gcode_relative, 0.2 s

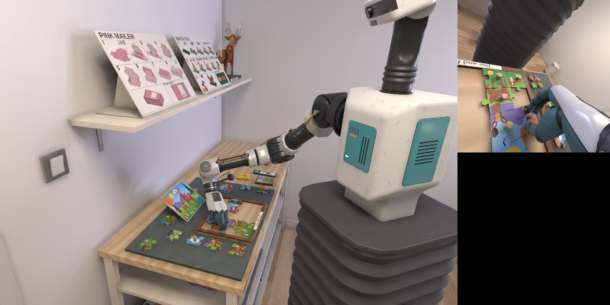R 282 -446 43, 7 8 -99, -13 99 8, 22, tips 15 29 124, 24 66 126, 7 66 125, -9 41 62, -21 40 56. Base. Camera 573 501 742, -30 -88 -36, -95 32 1

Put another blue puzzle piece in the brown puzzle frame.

G91 G1 X0.4 Y-0.1 Z3.3 A0.0 B0.0 C0.0 S27.9
M100 (thumb) 0.5 -1.5 0.3
M100 (index) -0.1 -1.7 -0.1
M100 (middle) 0.0 -2.1 0.3
M100 (ring) 0.0 -0.2 1.0
M100 (little) -0.1 -0.1 1.3
